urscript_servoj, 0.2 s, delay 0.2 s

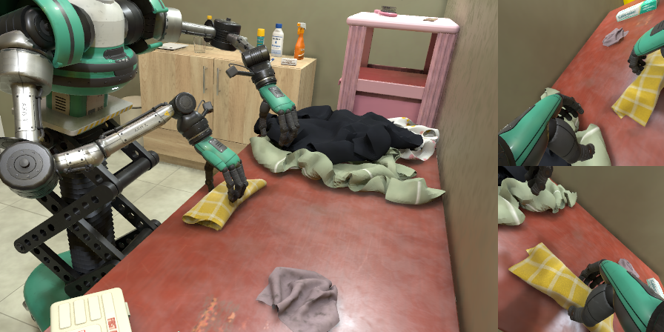R joints 30 37 -41 124 13 -88 53, 469 -125 779, -1 0 -100, 100 -6 -1, 49, tips 15 15 125, 21 80 126, 4 80 125, -13 80 122, -28 82 109. L joints 88 49 -86 111 59 -57 37, 535 85 854, 0 1 -100, -86 52 1, 60, tips 15 -9 124, 21 -84 125, 4 -85 125, -13 -85 122, -27 -87 109. Torso joints 198. Base. Camera 742 -926 1234, -24 88 -42, 96 28 5
servoj([0.5227, 0.6382, -0.7095, 2.1679, 0.2224, -1.5420, 0.9262]) # right
rq_move(124) # right
set_thumb([0.015, 0.015, 0.125]) # right
set_index([0.021, 0.080, 0.126]) # right
set_middle([0.004, 0.080, 0.125]) # right
set_ring([-0.013, 0.080, 0.122]) # right
set_little([-0.028, 0.082, 0.109]) # right
servoj([1.5328, 0.8611, -1.4951, 1.9297, 1.0378, -0.9966, 0.6385]) # left
rq_move(96) # left
set_thumb([0.015, -0.009, 0.124]) # left
set_index([0.021, -0.084, 0.125]) # left
set_middle([0.004, -0.085, 0.125]) # left
set_ring([-0.013, -0.085, 0.122]) # left
set_little([-0.027, -0.087, 0.109]) # left
set_torso([0.198])
set_base([0.000, 0.000, 0.0000])

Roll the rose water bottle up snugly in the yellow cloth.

servoj([0.5638, 0.6560, -0.6753, 2.2126, 0.3093, -1.5729, 0.8616]) # right
rq_move(70) # right
set_thumb([0.014, 0.004, 0.125]) # right
set_index([0.021, 0.089, 0.126]) # right
set_middle([0.004, 0.089, 0.126]) # right
set_ring([-0.013, 0.090, 0.122]) # right
set_little([-0.028, 0.091, 0.108]) # right
set_thumb([0.015, -0.010, 0.124]) # left
set_ring([-0.013, -0.084, 0.122]) # left
set_little([-0.027, -0.086, 0.110]) # left
set_base([0.000, 0.000, 0.0001])
